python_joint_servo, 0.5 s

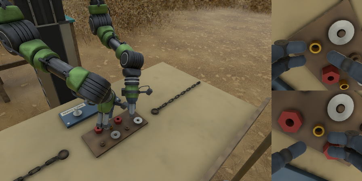R joints -17 21 61 38 -97 69, 521 -12 901, 0 0 -100, 61 -79 0, 28, tips 0 -23 130, 12 22 131, -12 22 131. L joints -11 4 84 22 -52 144, 533 103 892, 0 0 -100, 78 -63 0, 28, tips 0 23 130, 12 -22 131, -12 -22 131. Torso joints 801. Base. Camera 932 -235 1411, -59 53 -60, 65 76 3
right.servo_j([-0.305, 0.373, 1.067, 0.656, -1.694, 1.213])
right.gripper.move(0.028)
right.move_thumb(0.000, -0.023, 0.130)
right.move_index(0.012, 0.022, 0.131)
right.move_middle(-0.012, 0.022, 0.131)
left.servo_j([-0.187, 0.063, 1.459, 0.389, -0.916, 2.509])
left.gripper.move(0.028)
left.move_thumb(0.000, 0.023, 0.130)
left.move_index(0.012, -0.022, 0.131)
left.move_middle(-0.012, -0.022, 0.131)
torso.move(0.801)
base.move(0.000, 0.000, 0.000)

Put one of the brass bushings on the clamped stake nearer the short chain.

right.servo_j([-0.308, 0.406, 0.989, 0.651, -1.652, 1.184])
right.move_thumb(0.000, -0.023, 0.129)
right.move_index(0.012, 0.022, 0.130)
right.move_middle(-0.012, 0.022, 0.130)
